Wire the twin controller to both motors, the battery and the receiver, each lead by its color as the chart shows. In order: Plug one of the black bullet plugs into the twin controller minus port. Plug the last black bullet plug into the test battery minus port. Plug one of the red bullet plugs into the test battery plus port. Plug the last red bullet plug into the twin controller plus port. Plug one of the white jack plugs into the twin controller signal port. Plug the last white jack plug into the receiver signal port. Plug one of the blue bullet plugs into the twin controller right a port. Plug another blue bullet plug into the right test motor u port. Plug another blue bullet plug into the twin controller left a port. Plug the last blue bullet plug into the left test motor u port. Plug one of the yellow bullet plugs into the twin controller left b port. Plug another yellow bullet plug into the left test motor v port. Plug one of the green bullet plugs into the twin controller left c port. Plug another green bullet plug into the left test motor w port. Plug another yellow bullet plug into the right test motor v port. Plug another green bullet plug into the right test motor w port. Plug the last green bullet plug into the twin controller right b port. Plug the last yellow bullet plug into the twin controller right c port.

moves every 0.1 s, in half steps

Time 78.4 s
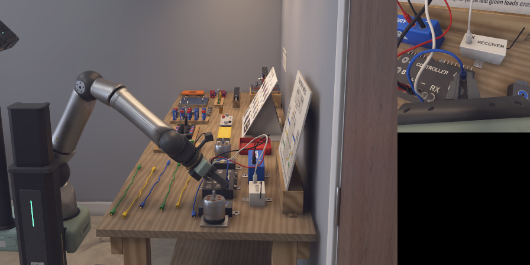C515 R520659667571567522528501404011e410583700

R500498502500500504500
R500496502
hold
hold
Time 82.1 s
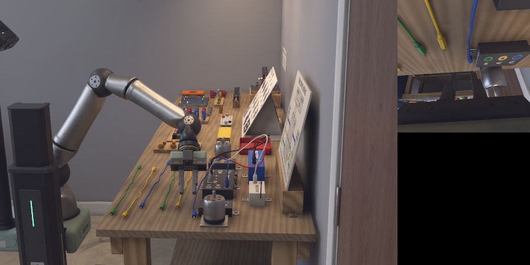C515 R490656638497572431600500496016e418584721

R521544535512500498500
R513550522510500498500
R506546512
R502536504
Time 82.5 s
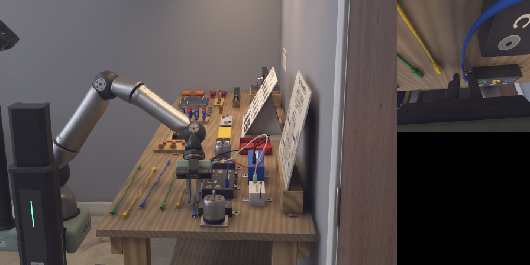C515 R494666644498576435600500496016e421587721

R500518500
hold
hold
R500500500502500500484
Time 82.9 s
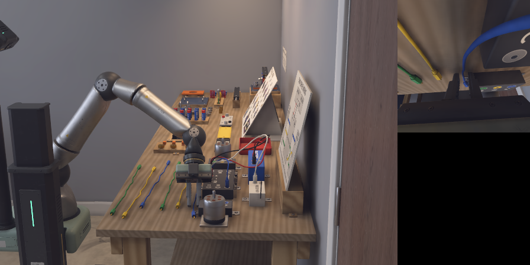C515 R494668644498576436600499496016e422587721

hold
hold
hold
R498498500
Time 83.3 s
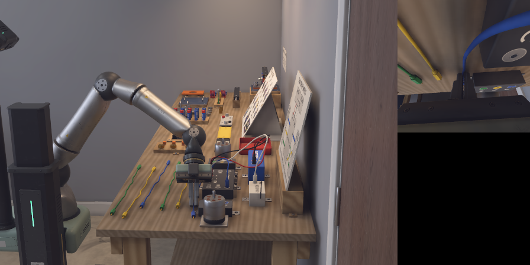C515 R494668644498577436600499496002e422587721

R488496498
R478494495
R474498491
R474502491500500500513
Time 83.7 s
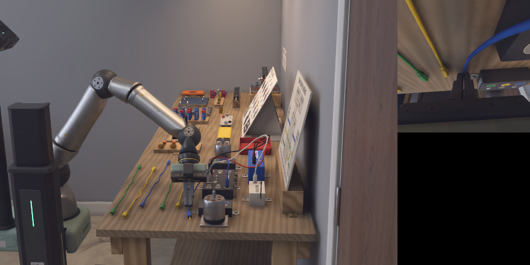C515 R489668643498577436600499496002e419585721

R484504494
hold
hold
R500496498
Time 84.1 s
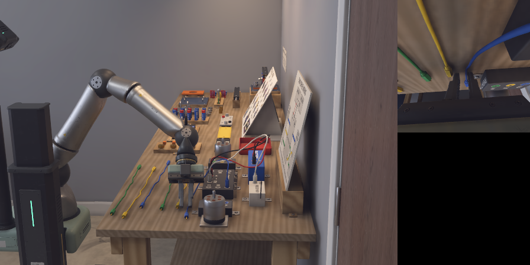C515 R488668642498577436600499496015e418584720

R500476494498498500500
R500458484496496500506
R503462462492492500500
R506476442490488500500
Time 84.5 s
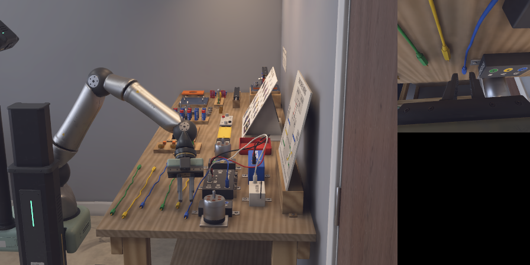C515 R488661636501574433600499501021e416583719

R504488444490488500500
R503494456492492500500
R501498476496496500500
R500500492
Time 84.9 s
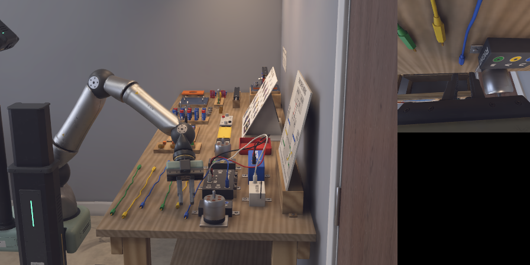C515 R489660628504571430600500506021e417584717

hold
hold
R498512502500510500496
R498526502500520500500
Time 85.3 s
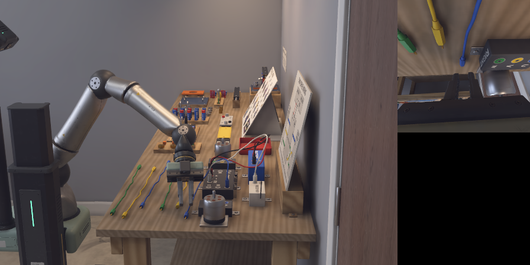C515 R489661628501571429600500501017e418585717

R500532502498520500500
R498530502498516500500
R498526502500508500500
R500518500
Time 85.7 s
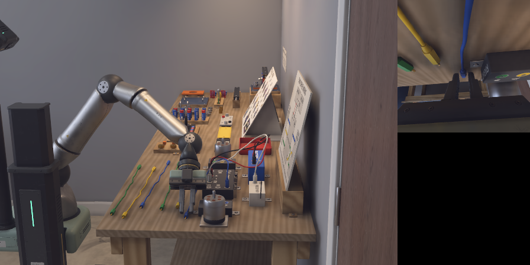C515 R488668629494570429600500491017e424589718

R500510500
hold
hold
R500498500500500500483
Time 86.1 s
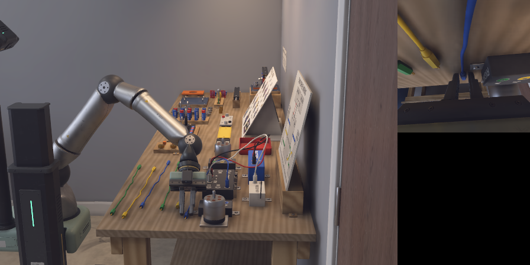C515 R488668629494570429600500491017e425589718

hold
R500500500
hold
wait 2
R500484500506506494500
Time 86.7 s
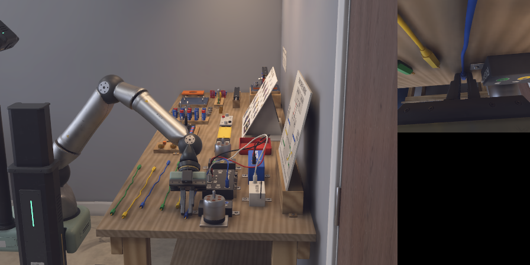C515 R488668629494570429600500491011e425589718

R502466498514514486500
R504454498519522475500
R508450500525528469500
R510446502529532465500
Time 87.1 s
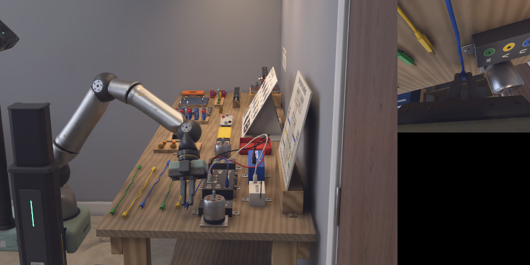C515 R489659629497580441596485475011e420586713

R514446506529532465500
R520450511529532463500
R526456515531534463500
R531468519531534463500
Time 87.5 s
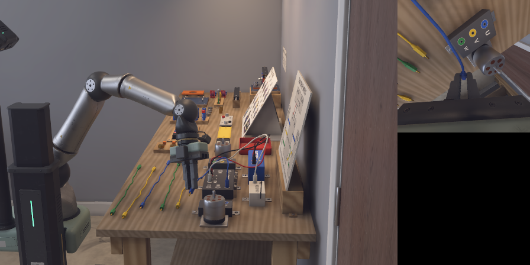C515 R494648631508591460579470446011e417585708

R535478523531532463500
R535486525529532463500
R537492525529534463500
R539496523531532463500
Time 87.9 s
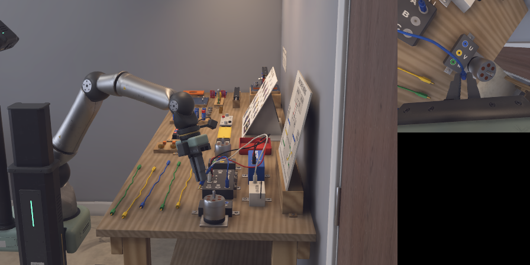C515 R502644637526594477552466422011e415584705

R539500517531532463500
R538504513531534463500
R538508507529534463500
R538514499529532463500
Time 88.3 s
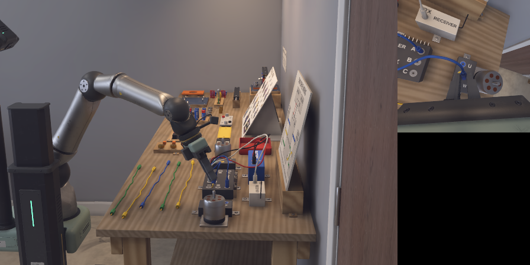C515 R510645639548587489521477405011e413584703

R536520493529532463500
R528526491527530467500
R520528491521524471500
R512528494513516482500
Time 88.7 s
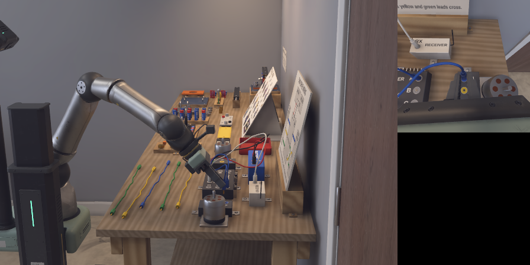C515 R517650638566574493495495400011e412584699

R504528498508508490500
R502518500
hold
hold
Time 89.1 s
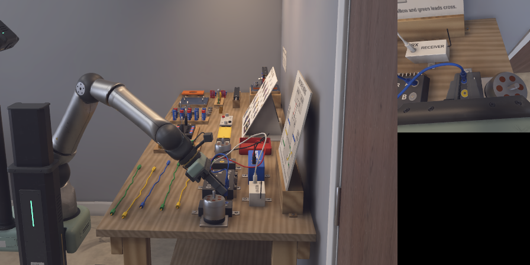C515 R518654637569572493491498400011e411584698

hold
R500506502502500500500
R500512502504500500500
R500514500
R498512500
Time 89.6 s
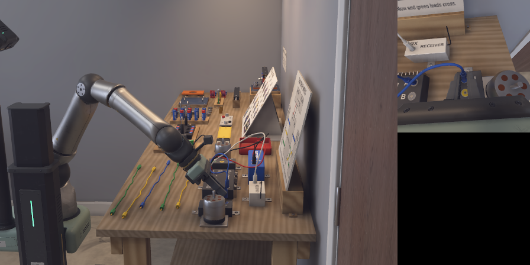C515 R518656638569572494491500400011e412585697

R500512502
R500512502
R498516502
R498522502502500504500
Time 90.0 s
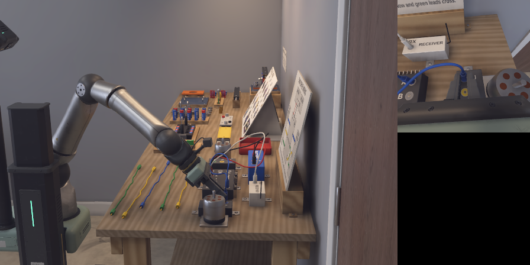C515 R518658638570571493491500400011e412585696

R498522502
R498526502
R498526502
R498518502
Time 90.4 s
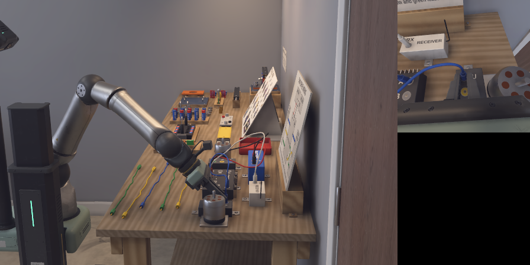C515 R518660638570571494491500400011e412585696

R498506502
R500498502500500502500
R500496502
hold
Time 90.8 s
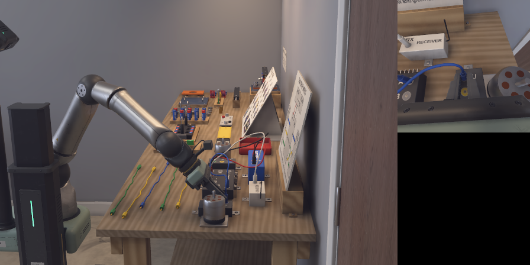C515 R518660638569572493491500400011e412585696

hold
R500496502500500500510
hold
R498498500
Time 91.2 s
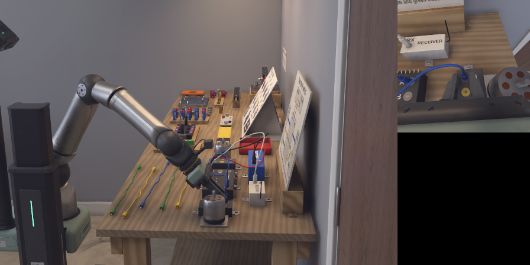C515 R518659638569572493491500400021e412585697

hold
R490492500
R476476503
R464468505496494504500
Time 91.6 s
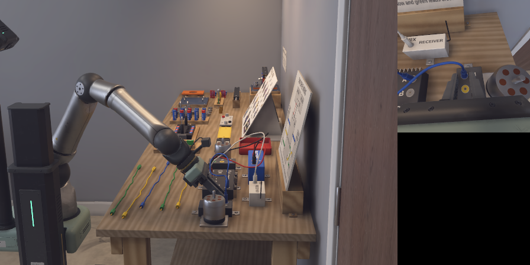C515 R515657638569572493491500400021e410584698

R464474505488486514500
R462478505483478525500
R454478507477474531500
R444482508473472533500
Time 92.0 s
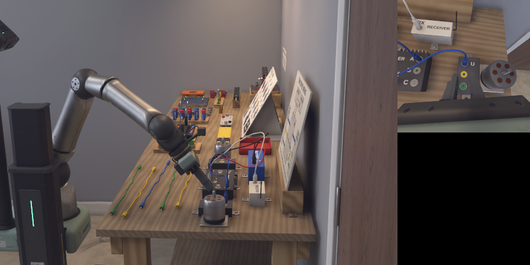C515 R506651639558581493507487401021e407581702

R442488510473470535500
R442492510473468537500
R440496512471468537500
R440500512471468537500
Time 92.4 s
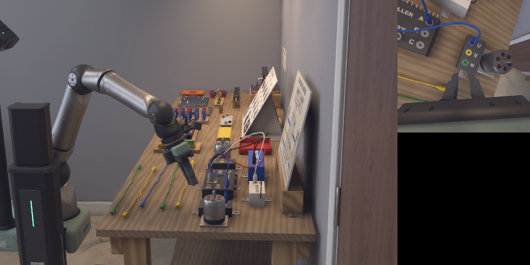C515 R493649642537592486535472411021e403578707

R440500514471468537500
R440500514471468537500
R440500514471468537500
R440502512473468537500
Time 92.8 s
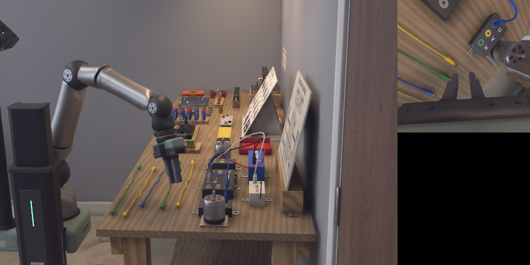C515 R479649644517594471564468430021e397575713

R440500512473468537500
R440502514471470537500
R440502514471470537500
R440506512471468537500
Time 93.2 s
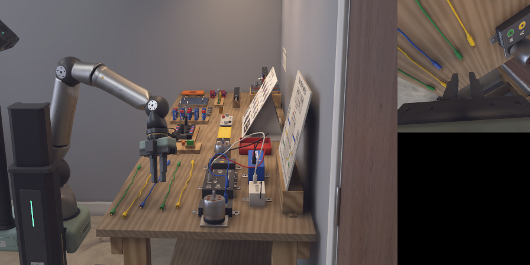C515 R466649647500588453586476455021e390573717

R442514512473468537500
R452524511473470535500
R466532509475472531500
R478536507481480525500
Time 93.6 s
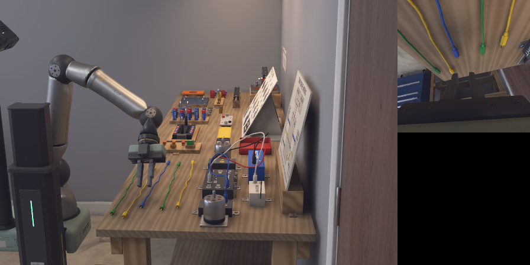C515 R455654649492576435598493480021e384571719

R488536502488488516500
R498526500494492508500
R500512500
hold
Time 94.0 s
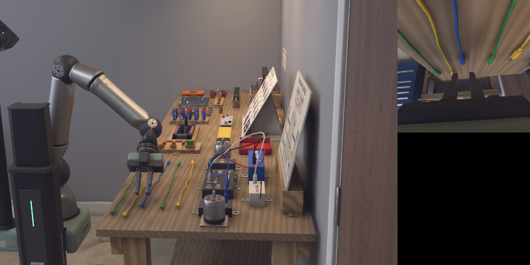C515 R454659649491571430599500487021e387572720

hold
hold
R498520500500502500496
R498540500
R500542500
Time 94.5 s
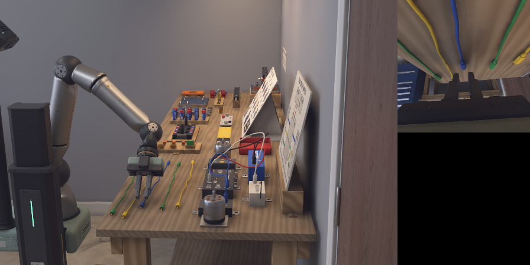C515 R454664649490571430599500486017e390573720

R500532500
R500518502
hold
R500500500
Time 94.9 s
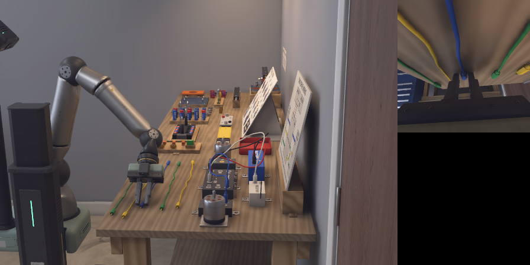C515 R453668650490571430599500486017e392573720

R502500500500500500483
hold
R500500500
hold
hold
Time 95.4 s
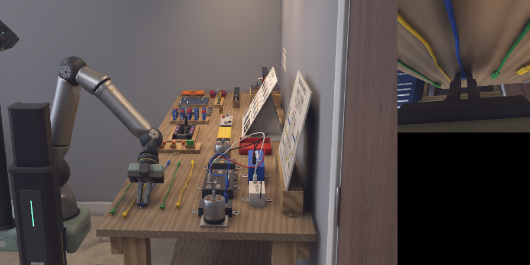C515 R454668649490571430599500486011e393573720

hold
R500478500504506494500
R502454500506512488500
R506436506509518480500
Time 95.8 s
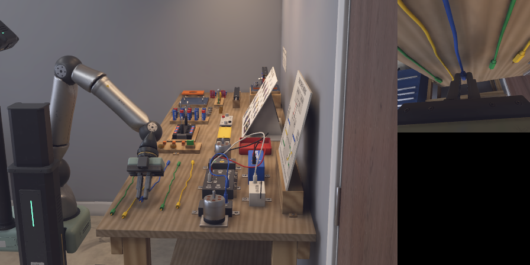C515 R454662650491574433598494480011e389572720

R516428514513524474500
R531432535517530467500
R550444557519534463500
R558464570519534463500
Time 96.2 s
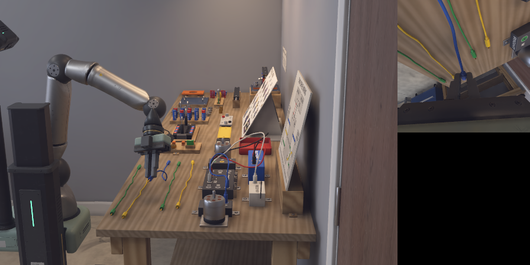C515 R462648659497583445586474456011e383571720

R560482574521534463500
R562492576521534461500
R562494576519534461500
R560494578519534463500
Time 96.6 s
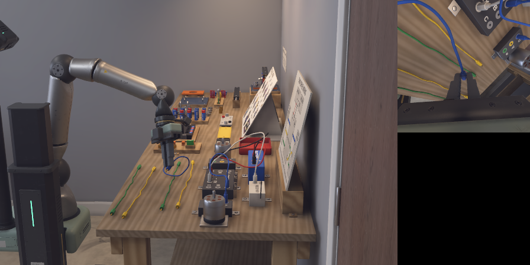C515 R476646676509590457561461431011e385571721

R560494576521534461500
R558494576521536461500
R558494576521534461500
R556494576519534461500
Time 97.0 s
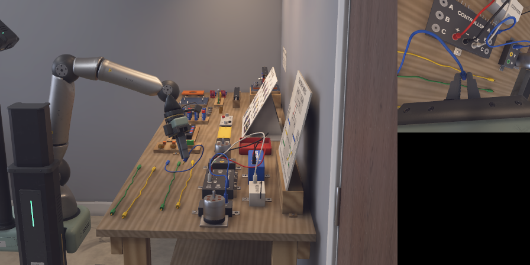C515 R489644694526591467527460412011e386572723

R554494574519534461500
R556496576521534461500
R558498572521534461500e512504506
R566500560521534461500
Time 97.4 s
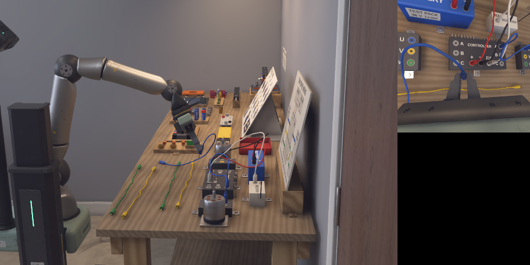C515 R502644710543585471492472404011e388572725

R575504538521536461500
R580512508519534463500
R577518480517532465500
R565524466515528468500
